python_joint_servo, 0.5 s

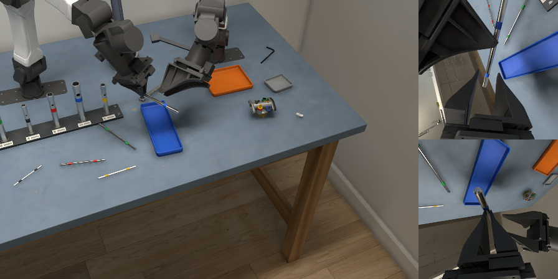R joints 37 7 96 48 74 10, 332 -25 148, 22 51 -83, -57 76 32, 9. L joints 28 -7 123 18 71 77, 358 33 159, 46 -61 -64, -44 47 -76, 36. Camera 1308 -243 977, -65 28 -71, 36 93 4
right.servo_j([0.652, 0.115, 1.671, 0.830, 1.291, 0.170])
right.gripper.move(0.009)
left.servo_j([0.486, -0.127, 2.139, 0.309, 1.234, 1.343])
left.gripper.move(0.036)

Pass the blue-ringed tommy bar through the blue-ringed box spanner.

right.gripper.move(0.000)
left.servo_j([0.518, -0.010, 2.135, 0.188, 1.234, 1.375])
